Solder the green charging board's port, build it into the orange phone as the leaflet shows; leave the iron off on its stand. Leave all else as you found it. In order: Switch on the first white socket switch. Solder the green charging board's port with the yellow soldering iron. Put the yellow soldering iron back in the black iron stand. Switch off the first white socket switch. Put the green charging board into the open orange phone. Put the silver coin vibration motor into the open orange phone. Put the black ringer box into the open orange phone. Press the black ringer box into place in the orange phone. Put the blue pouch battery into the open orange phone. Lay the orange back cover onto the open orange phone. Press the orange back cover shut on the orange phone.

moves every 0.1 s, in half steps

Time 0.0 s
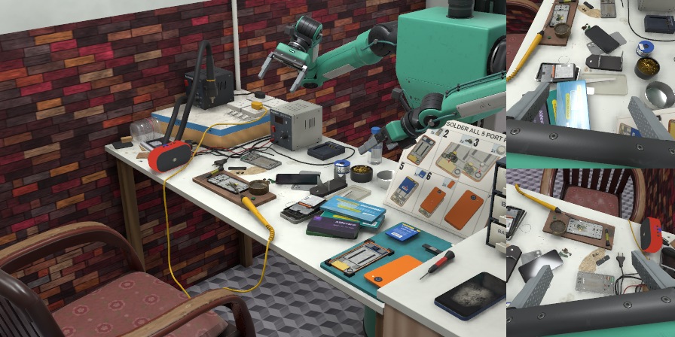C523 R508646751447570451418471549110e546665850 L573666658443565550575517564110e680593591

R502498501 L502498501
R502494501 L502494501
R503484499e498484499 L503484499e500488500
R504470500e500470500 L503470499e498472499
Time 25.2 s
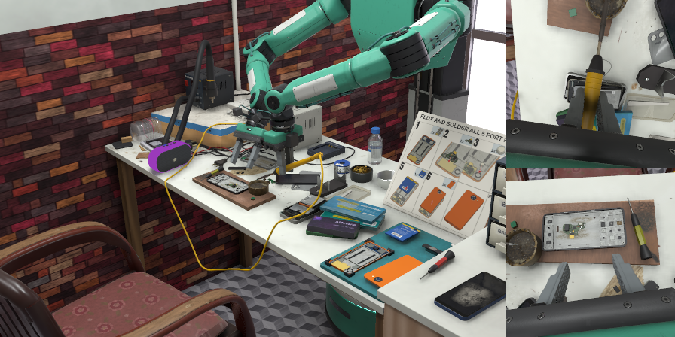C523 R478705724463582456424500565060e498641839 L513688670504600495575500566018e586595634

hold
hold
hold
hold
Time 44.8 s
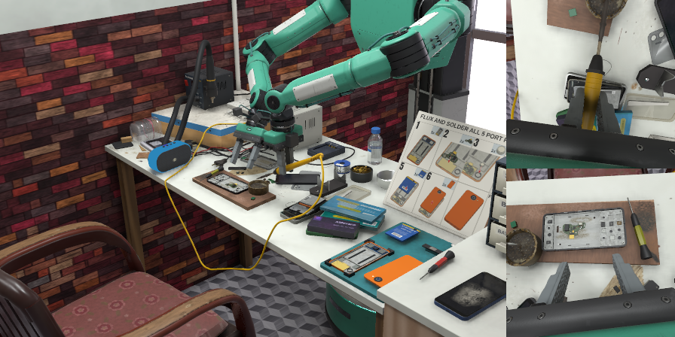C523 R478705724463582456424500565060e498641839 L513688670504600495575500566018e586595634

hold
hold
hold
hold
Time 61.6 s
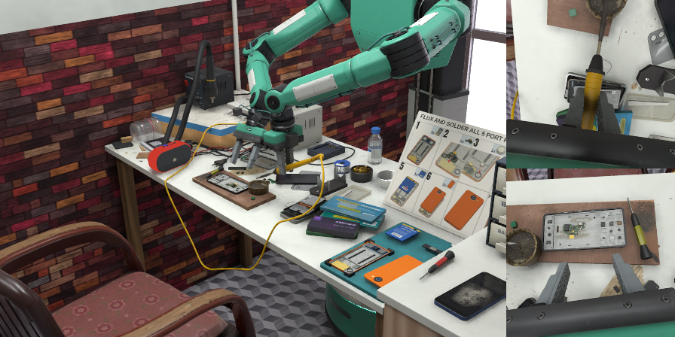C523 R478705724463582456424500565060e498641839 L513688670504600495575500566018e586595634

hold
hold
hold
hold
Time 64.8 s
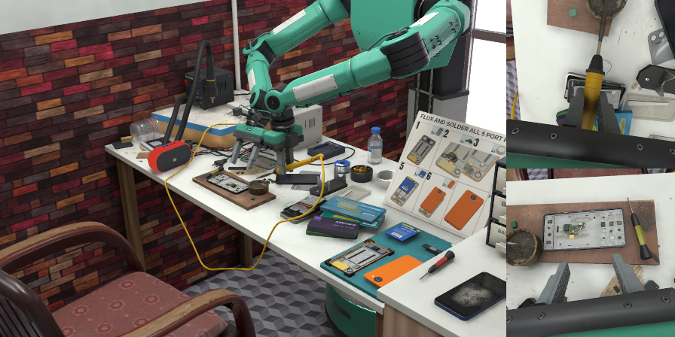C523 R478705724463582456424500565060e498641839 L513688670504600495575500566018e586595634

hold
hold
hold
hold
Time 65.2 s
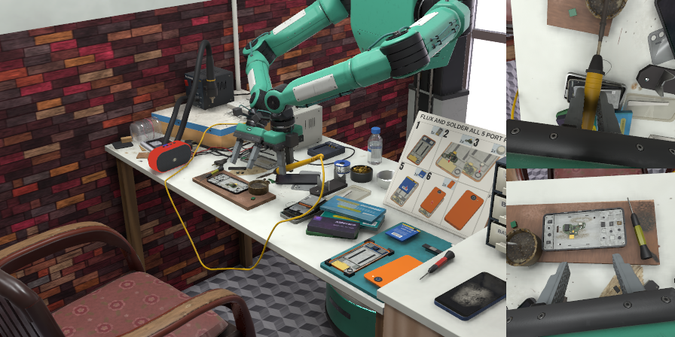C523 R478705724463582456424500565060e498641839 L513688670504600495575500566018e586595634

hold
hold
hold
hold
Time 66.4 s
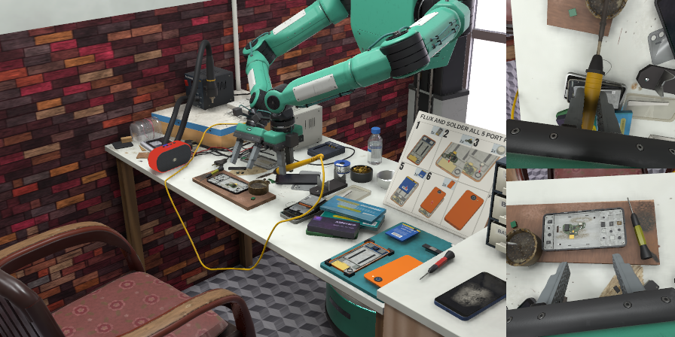C523 R478705724463582456424500565060e498641839 L513688670504600495575500566018e586595634

hold
hold
hold
hold
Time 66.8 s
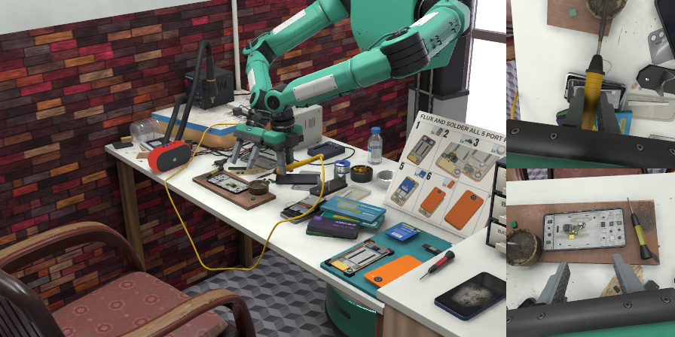C523 R478705724463582456424500565060e498641839 L513688670504600495575500566018e586595634

hold
hold
hold
hold
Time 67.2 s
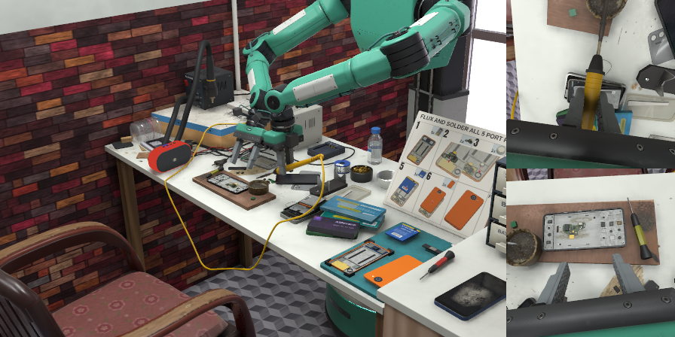C523 R478705724463582456424500565060e498641839 L513688670504600495575500566018e586595634

hold
hold
hold
hold
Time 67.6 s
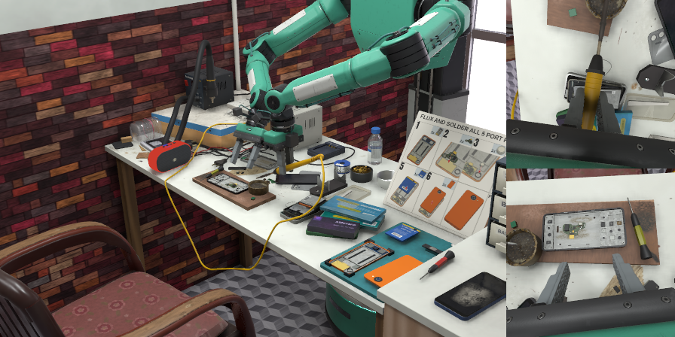C523 R478705724463582456424500565060e498641839 L513688670504600495575500566018e586595634

hold
L503508502
L503520502
L502524501
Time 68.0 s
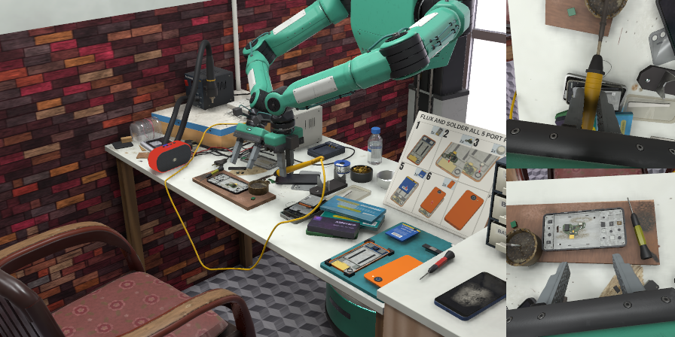C523 R478705724463582456424500565060e498641839 L513690670504600495575500566018e586596634

L502522501
L502516501
L502512501
L502506501
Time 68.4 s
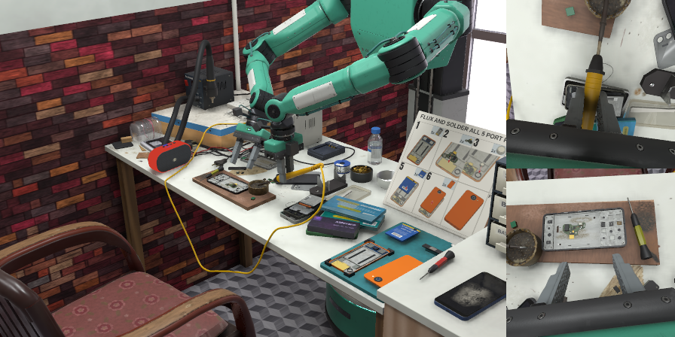C523 R478705724463582456424500565060e498641839 L513694670504600495575500566018e585599635

hold
L502498501498500499500
hold
hold
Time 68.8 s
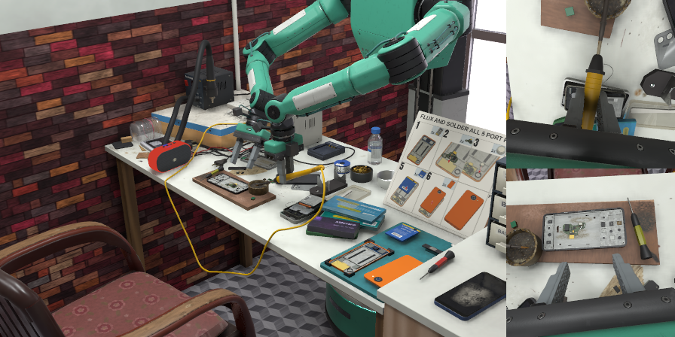C523 R478705724463582456424500565060e498641839 L513695670504600495575500566018e585599635

hold
hold
hold
hold
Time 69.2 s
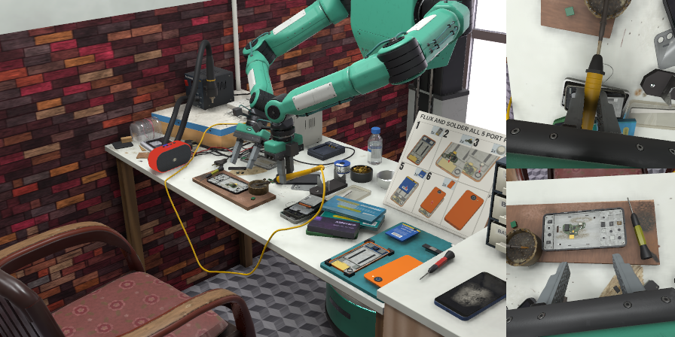C523 R478705724463582456424500565060e498641839 L513695670504600495575500566018e585599635

hold
hold
L502486501498500499500
L500472504497500498500
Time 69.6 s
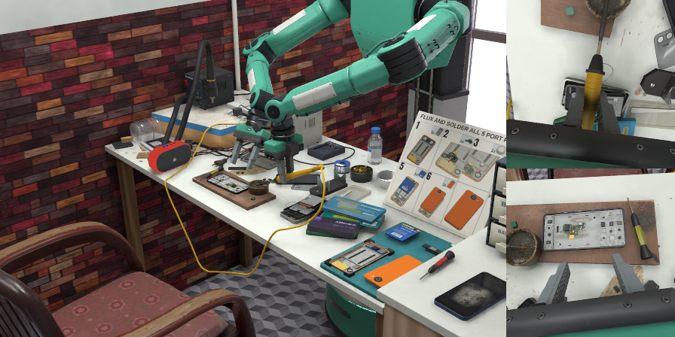C523 R478705724463582456424500565060e498641839 L513694670505600494576500566018e585598635

L493456512496498495500
L481448524494492494500
L464464542495482497500
L450490557498474499500
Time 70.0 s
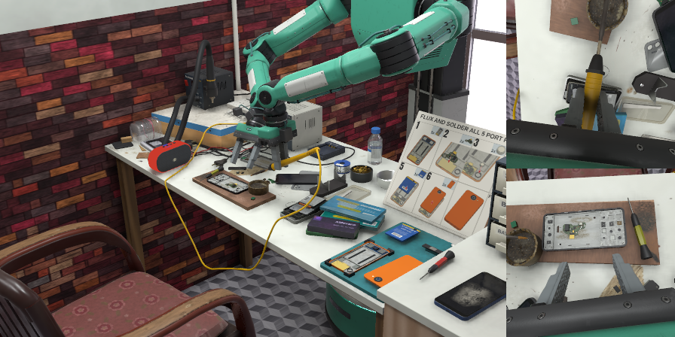C523 R478704724462582456424500565060e498641839 L508685676508599492571500571018e579595639

L446504564500470500500e439512552
L451508559499472502500
L467520541499482502500
L482530522500490500500
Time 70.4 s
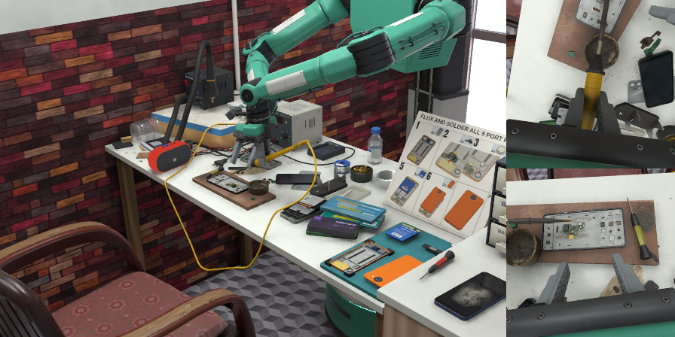C523 R478705724463582456424500565060e498641839 L498688687510599493556500583018e568598649

L495530509
L501526503
L503514499
hold
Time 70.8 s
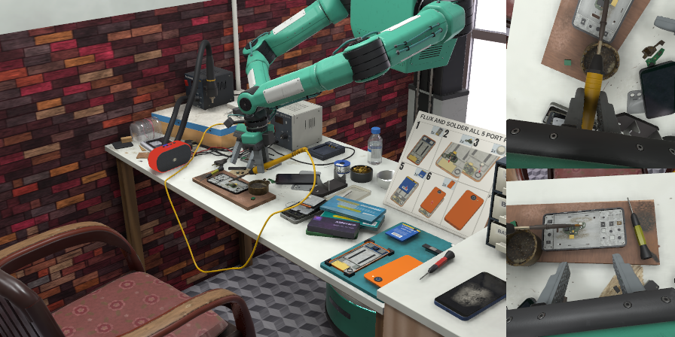C523 R478705724463582456424500565060e498641839 L497694689510599494554500584018e566602651

L502496501499500502500
hold
hold
hold
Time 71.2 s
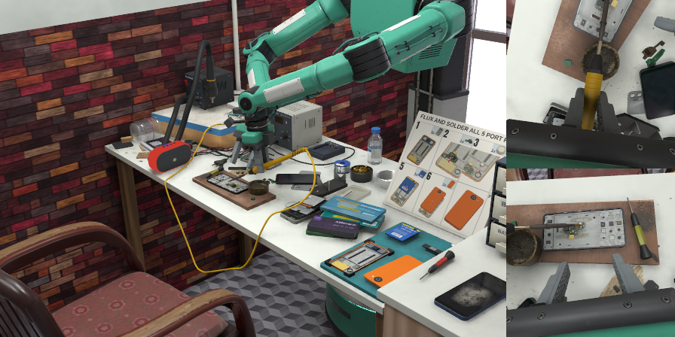C523 R478705724463582456424500565060e498641839 L497694689509599493555500584018e566601651

L502504501
L502508501
hold
hold
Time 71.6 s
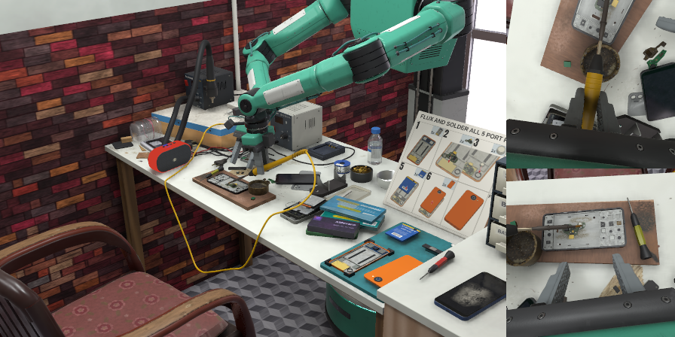C523 R478705724463582456424500565060e498641839 L497695689509599493555500584018e566602652

hold
hold
hold
L503500499
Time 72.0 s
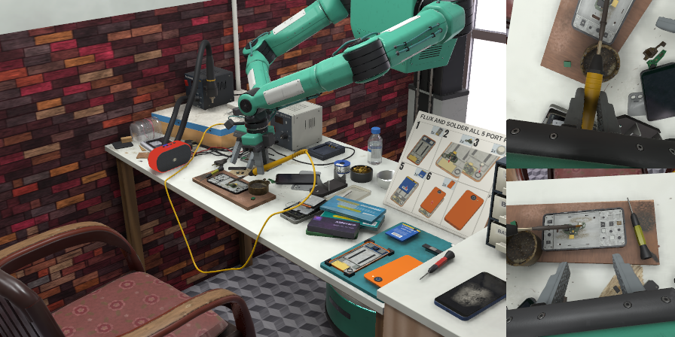C523 R478705724463582456424500565060e498641839 L497695689509599493555500584018e566602652

L503502499
hold
hold
L502498501
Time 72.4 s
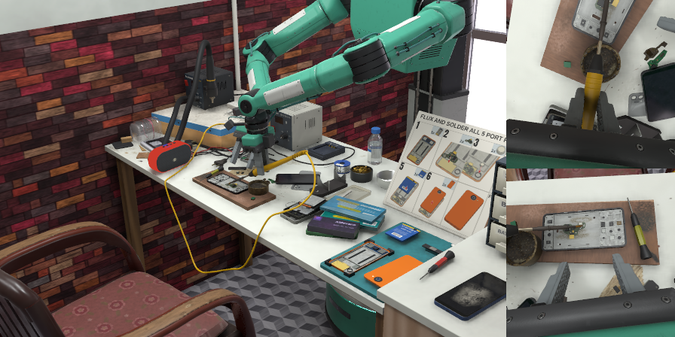C523 R478705724463582456424500565060e498641839 L497696688509599493555500584018e566603652

hold
hold
L502496501
L503494499
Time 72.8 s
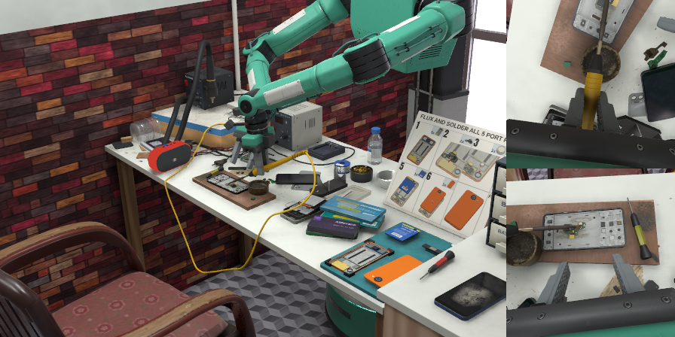C523 R478705724463582456424500565060e498641839 L497696689509599493554500584018e566603652

hold
L504496500
hold
hold
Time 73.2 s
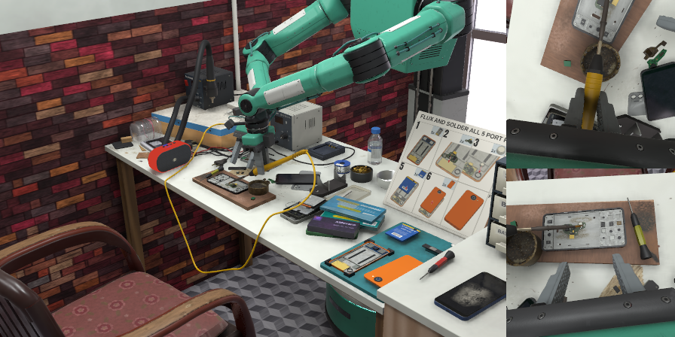C523 R478705724463582456424500565060e498641839 L497695688509599493555500584018e566602651

hold
L500500500
L500502500
hold
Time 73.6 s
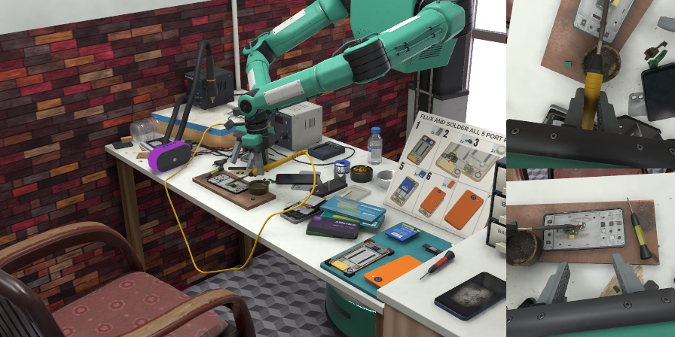C523 R478705724463582456424500565060e498641839 L497696688509599493555500584018e566603652

hold
hold
hold
hold
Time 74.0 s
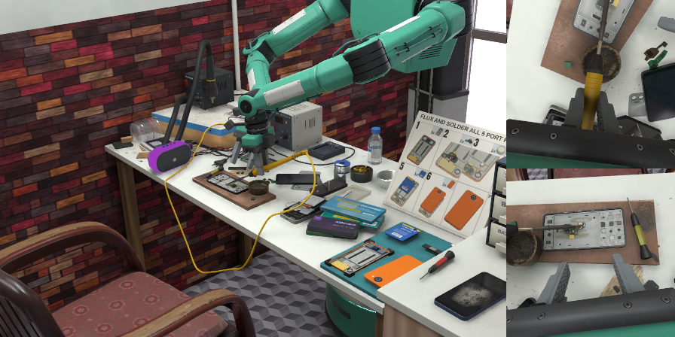C523 R478705724463582456424500565060e498641839 L497696688509599493555500584018e566603652

L503496499
L504494500
L504494500
hold
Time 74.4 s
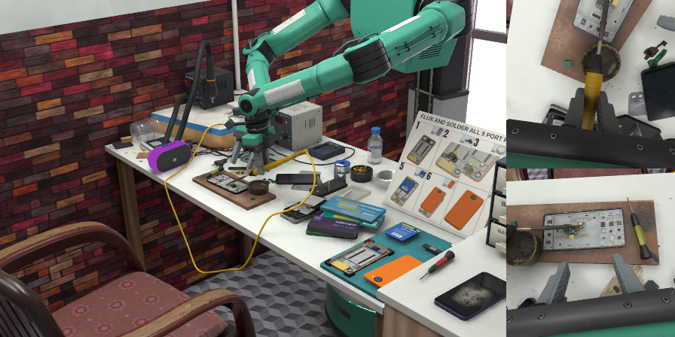C523 R478705724463582456424500565060e498641839 L497695688509599493555500584018e567602651

L503498499
L503498499
hold
hold
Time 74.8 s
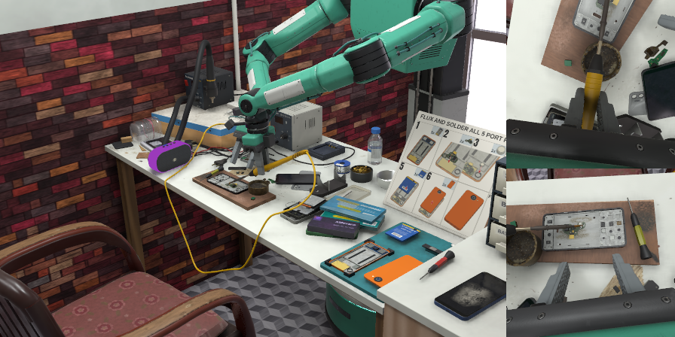C523 R478705724463582456424500565060e498641839 L497695688509599493555500584018e567602651

L503500499
L503502499
hold
L502500501
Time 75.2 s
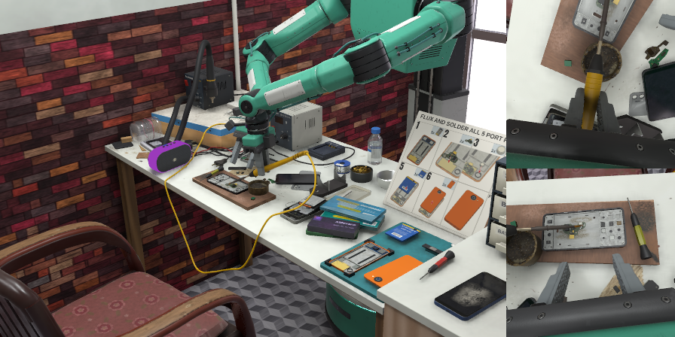C523 R478705724463582456424500565060e498641839 L497696688509599494555500584018e567603651

hold
hold
hold
L503494499
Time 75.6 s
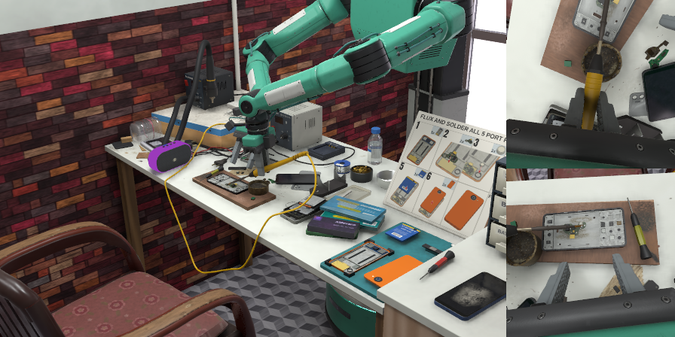C523 R478705724463582456424500565060e498641839 L497696688509599494554500584018e567603651

hold
L502494501
hold
hold
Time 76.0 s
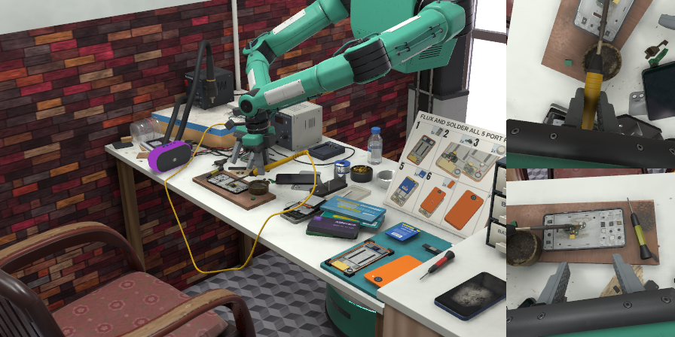C523 R478705724463582456424500565060e498641839 L497695688509599493555500584018e567602651

L503498499
hold
hold
hold
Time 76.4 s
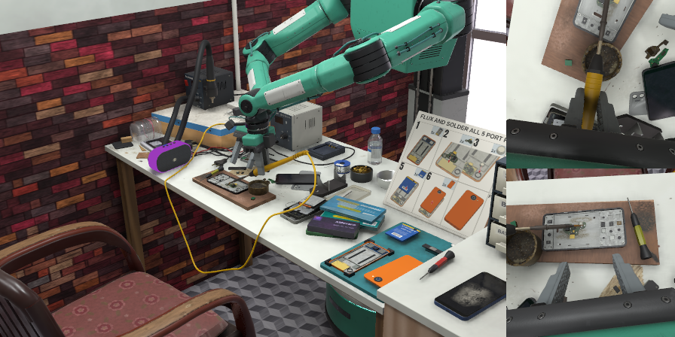C523 R478705724463582456424500565060e498641839 L497695688509599493555500584018e567602651

L502500501
L503502502
L503502502
hold
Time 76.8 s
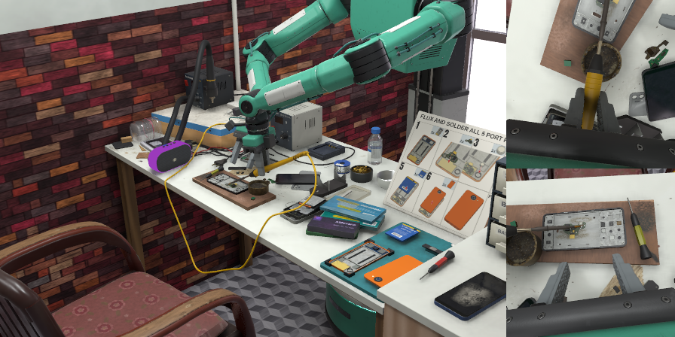C523 R478705724463582456424500565060e498641839 L497696688509599494555500584018e567603651

hold
hold
hold
L503496499
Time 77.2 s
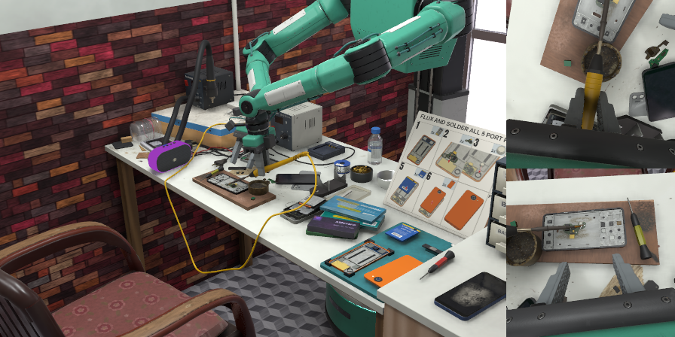C523 R478705724463582456424500565060e498641839 L497696688509599494555500584018e567603651

L503494499
L503494499
L504496498
hold
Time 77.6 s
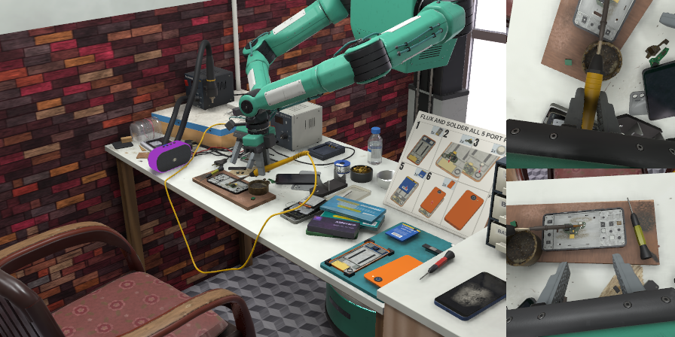C523 R478705724463582456424500565060e498641839 L497695688509599493554500584018e567602651

hold
hold
L502500501
L502502501
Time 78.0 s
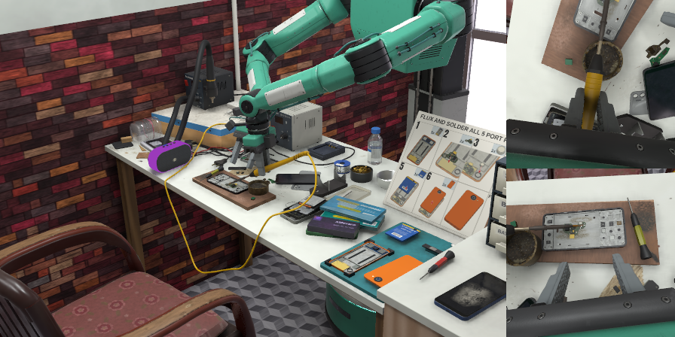C523 R478705724463582456424500565060e498641839 L497696687509599493554500584018e567603651

hold
hold
hold
hold
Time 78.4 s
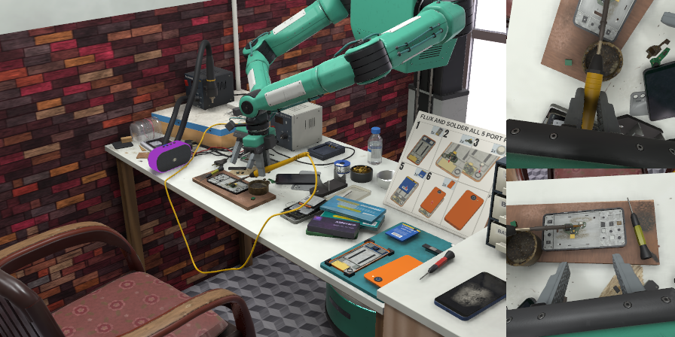C523 R478705724463582456424500565060e498641839 L497696687509599494555500584018e567603651

hold
L503494499
L503492499
L502490501
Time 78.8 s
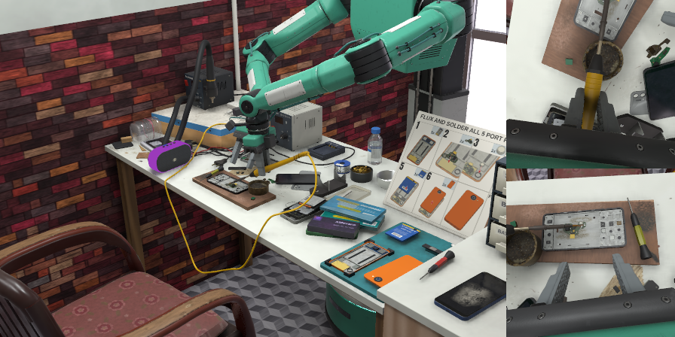C523 R478705724463582456424500565060e498641839 L497695687509599493554500584018e567602651

L501488503
hold
L502496501
hold
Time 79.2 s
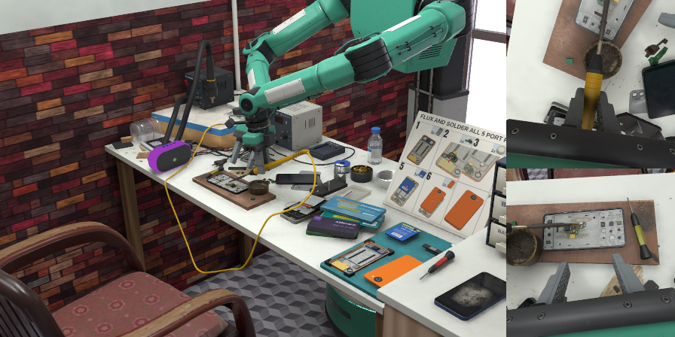C523 R478705724463582456424500565060e498641839 L497694687509599493555500584018e567602650

hold
L502484501
L505466503
L520450505499504497500
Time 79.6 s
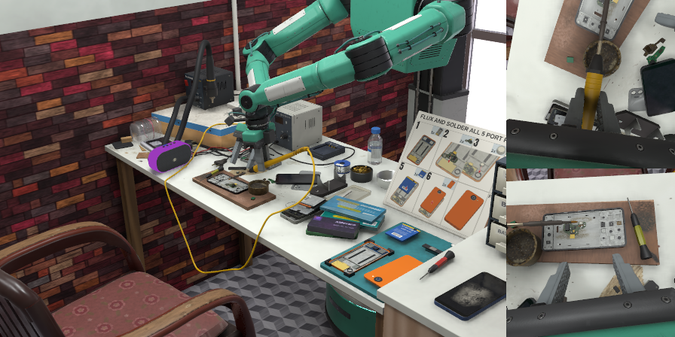C523 R478705724463582456424500565060e498641839 L497691688509599493555500584018e568600650

L539446509499510497500
L566462513498518499500
L588484517498526499500e536480466
L598496518501528498500e538486467
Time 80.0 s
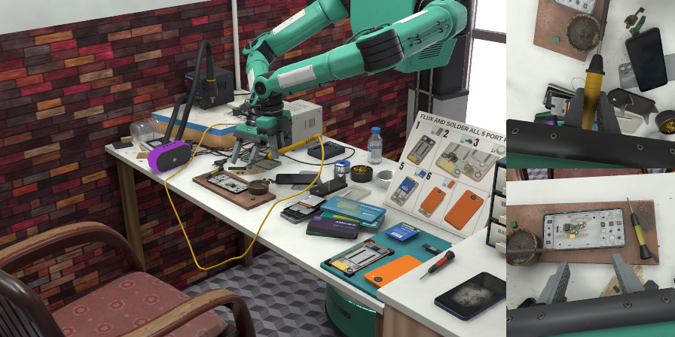C523 R478704724463582456424500565060e498641839 L511683691509599491566501575018e574594643

L598496518501528498500e540490468
L600498519501528498500e538490471
L599498521499528497500
L597498520499528497500
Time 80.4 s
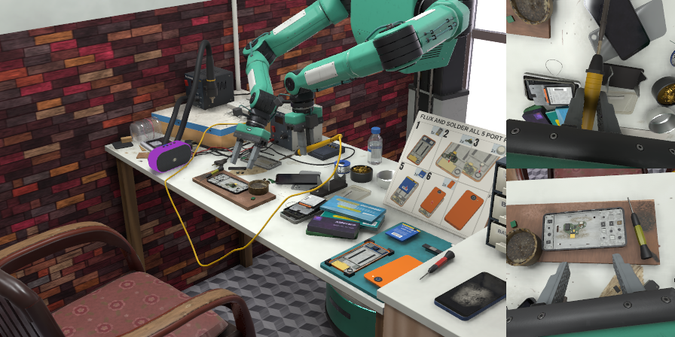C523 R478705724463582456424500565060e498641839 L532683695507599490581500559018e583591636

L597498520500528500500
L597500520500528500500
L592504517499526497500
L568520514499520497500e510510494
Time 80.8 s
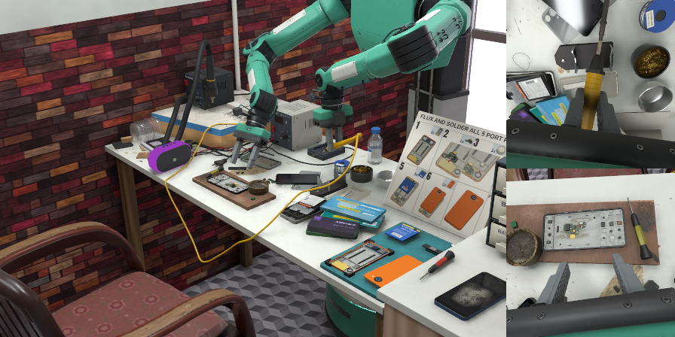C523 R478704724463582456424500565060e498641839 L553684699505599488591500540018e591591631

L542536511500510500500e504520498
L520538505500504500500e498526503
L506532501e496520502
L502518501e495512504
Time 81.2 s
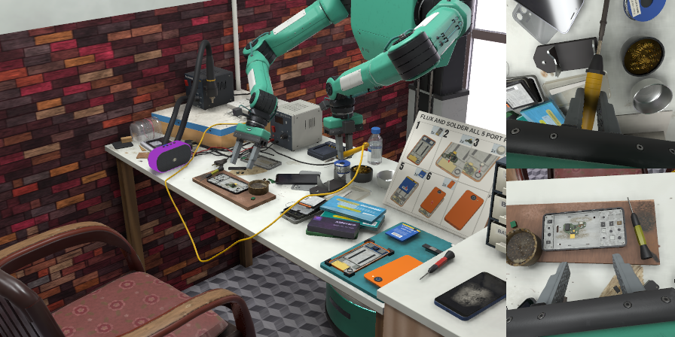C523 R478705724463582456424500565060e498641839 L559692700505599488594500535018e591596631

Le497500501
hold
hold
L499506502
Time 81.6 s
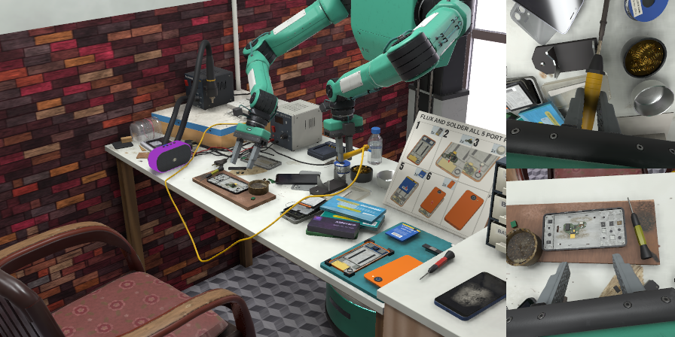C523 R478705724463582456424500565060e498641839 L559692700504599488593500536018e591596632

L497514501
L499512502
L502506501
L502502501
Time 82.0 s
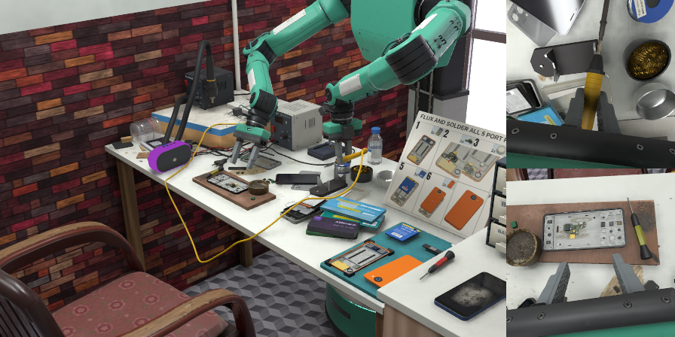C523 R478705724463582456424500565060e498641839 L558695700505599488593500536018e590598632

L502502501
hold
hold
hold
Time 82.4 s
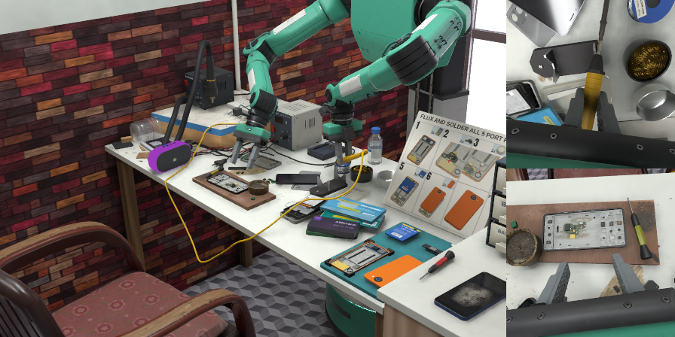C523 R478705724463582456424500565060e498641839 L558696700504599489593500536018e590598632

hold
hold
hold
hold
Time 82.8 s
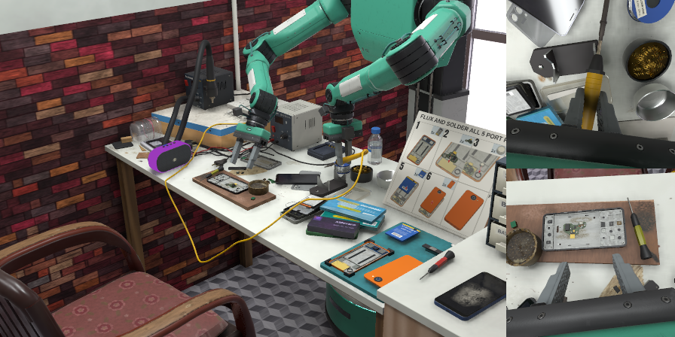C523 R478705724463582456424500565060e498641839 L558696700504599489593500536018e590598632

hold
hold
hold
hold
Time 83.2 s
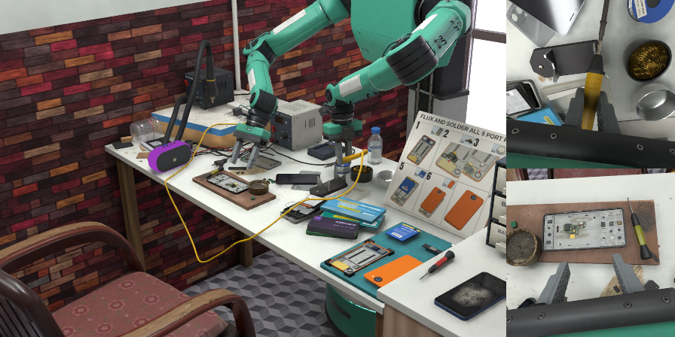C523 R478705724463582456424500565060e498641839 L558696700504599489593500536018e590598632

hold
hold
hold
hold
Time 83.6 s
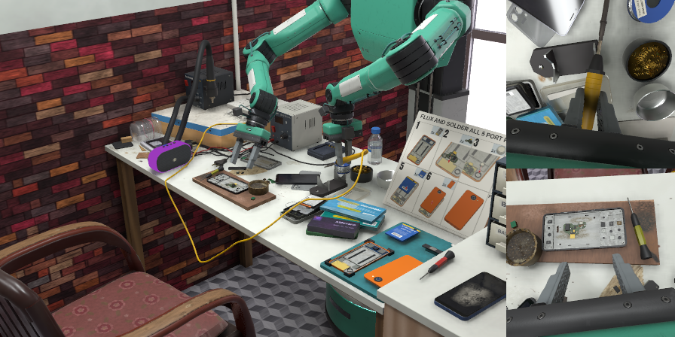C523 R478705724463582456424500565060e498641839 L558696700504599489593500536018e590598632

hold
hold
L502482501
L497464501
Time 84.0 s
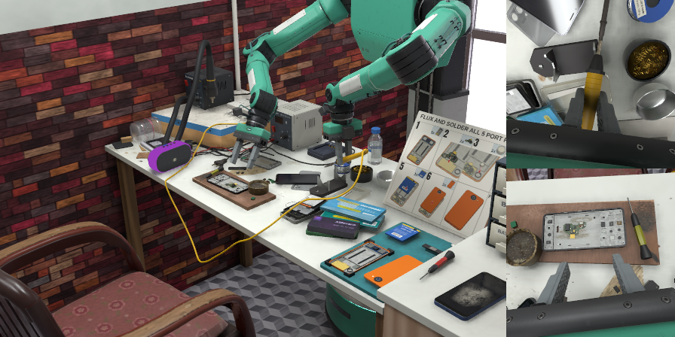C523 R478705724463582456424500565060e498641839 L558694700504599488593500536018e590597632

L481446501500494500500
L464438498498488499500
L434452494498480499500
L410474491500474500500e468488518
